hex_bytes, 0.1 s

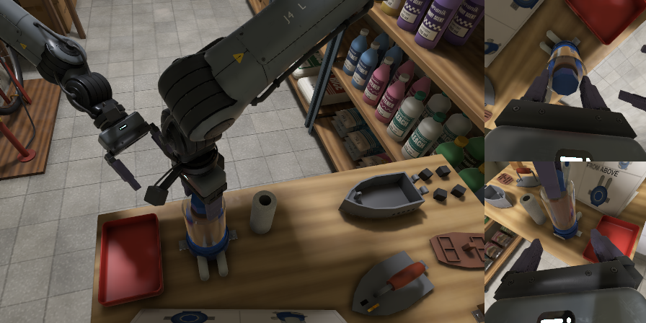R -172 534 380, 63 58 -52, -64 0 -77, 94. L -59 510 292, 0 100 0, -67 0 74, 61. Base. Camera 710, 3 79 61, 100 -4 0

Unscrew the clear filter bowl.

800800800800800800000800800800800800800C82800800800
